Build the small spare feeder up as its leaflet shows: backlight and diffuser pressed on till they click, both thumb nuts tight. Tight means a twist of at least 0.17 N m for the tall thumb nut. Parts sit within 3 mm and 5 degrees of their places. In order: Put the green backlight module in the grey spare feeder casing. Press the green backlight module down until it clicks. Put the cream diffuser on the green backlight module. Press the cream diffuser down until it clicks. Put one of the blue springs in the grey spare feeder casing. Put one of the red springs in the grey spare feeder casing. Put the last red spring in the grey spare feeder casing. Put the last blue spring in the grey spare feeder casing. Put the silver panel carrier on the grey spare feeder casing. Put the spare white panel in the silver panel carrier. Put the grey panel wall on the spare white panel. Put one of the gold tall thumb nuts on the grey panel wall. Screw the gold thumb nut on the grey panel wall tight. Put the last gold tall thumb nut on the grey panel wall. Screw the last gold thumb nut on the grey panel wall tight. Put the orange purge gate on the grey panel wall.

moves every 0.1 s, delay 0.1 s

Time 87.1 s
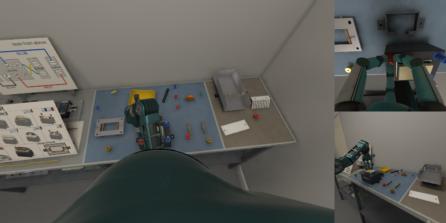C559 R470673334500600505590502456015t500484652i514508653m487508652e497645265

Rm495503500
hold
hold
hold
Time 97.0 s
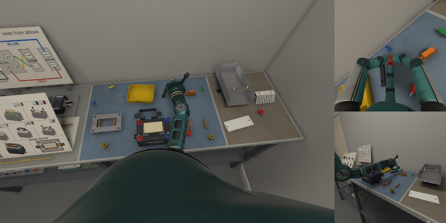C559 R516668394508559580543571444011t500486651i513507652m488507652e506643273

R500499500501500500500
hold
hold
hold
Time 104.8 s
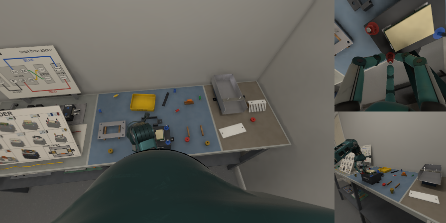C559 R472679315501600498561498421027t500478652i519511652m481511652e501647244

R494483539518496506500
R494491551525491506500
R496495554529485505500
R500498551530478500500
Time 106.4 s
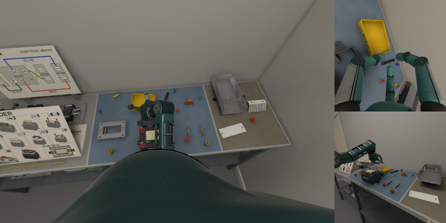C559 R480671367486559580565445552031t500476652i521512652m479512652e500645266

R514499505507473457500
R514498504505474457500
R514499503505474457500
R514499502505474457500
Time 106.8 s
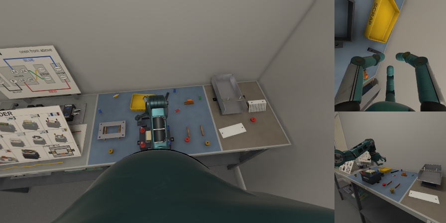C559 R486670369490558581499418558031t500476652i521512652m479512652e498644270

R514499501504474457500
R514498501504474457500
R515499501504474457500
R515500501503474457500
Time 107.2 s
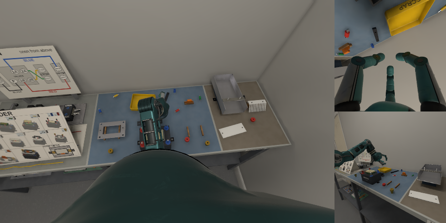C559 R492670370494558581433437540031t500476652i521512652m479512652e496644269

R516501501502474457500
R516504500502474457500
R518507500502474457500
R519510499501474457500
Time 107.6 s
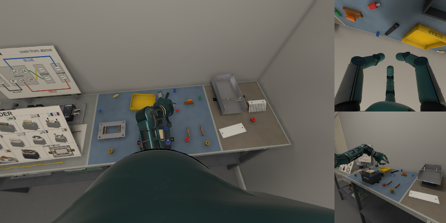C559 R499671370499558581401490506031t500476652i521512652m479512652e497646262

R520513499500474456500
R522515501500475457500
R526518503499476458500
R530521510498482465500
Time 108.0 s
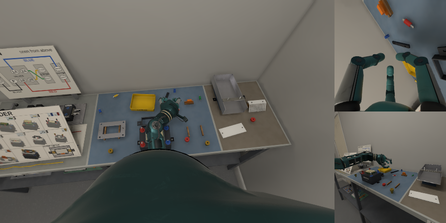C559 R508676371505558581418549470031t500476652i521512652m479512652e499647254

R534523518498488473500
R528518518499492482500
R515510509
hold
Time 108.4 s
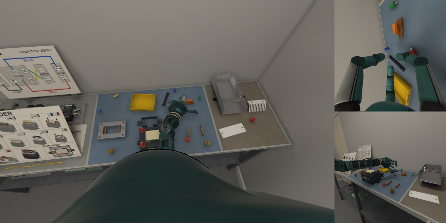C559 R520684376511558581446572456031t500476652i521512652m479512652e501646258

hold
hold
hold
B501500500
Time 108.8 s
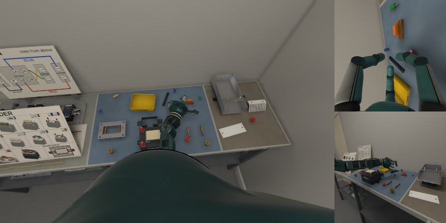C559 R520684377512557581446572457031t500476652i521512652m479512652e501646259

B509500500
B522500500
B538500500
R499503505499500499500 B550500500
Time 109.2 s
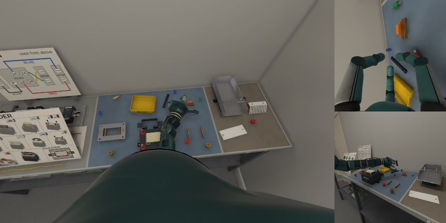C559 R520683378512557581445572457031t500476652i521512652m479512652e501646259

B558500499
B558500499
B553500499
B542500500
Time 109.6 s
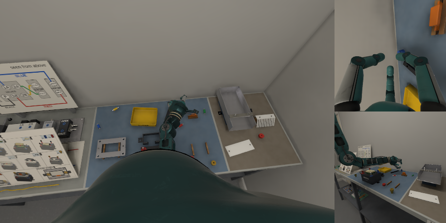C559 R520684376512558581446572456031t500476652i521512652m479512652e502646254

B527500500
B511500500
hold
hold
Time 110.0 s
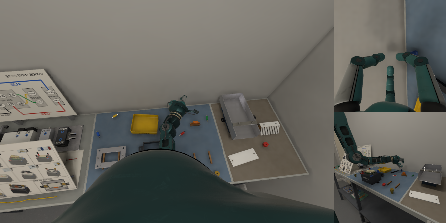C559 R520684376512558581446572456031t500476652i521512652m479512652e501646257

hold
hold
hold
hold
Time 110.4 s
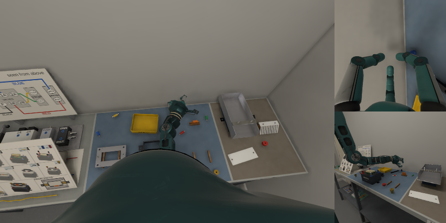C559 R520684377512558581446572457031t500476652i521512652m479512652e501646259

hold
hold
R500503499493500501500
R500507500486500502500
